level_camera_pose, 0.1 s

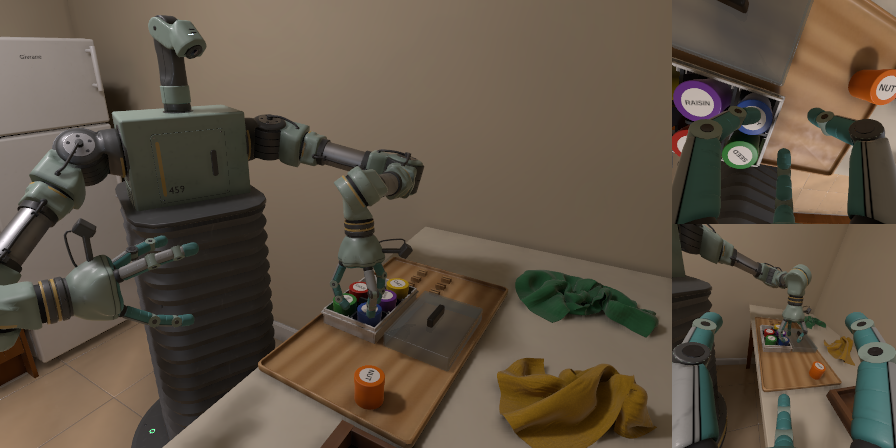R -252 318 598, 78 7 63, 59 27 -76, 142, tips 0 -82 147, 71 41 147, -71 41 147. L 55 484 762, 7 99 -15, 27 -16 -95, 61, tips 0 39 146, 34 -19 147, -33 -19 147. Base. Camera 1384, 0 37 93, 100 1 0
R437579400578507563559527424142t500500500i500500500m500500500 L514621440507599485527484405061t500500500i500500500m500500500 B500500500

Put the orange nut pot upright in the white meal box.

R437580400 L514622422511597477526475407061m500499500
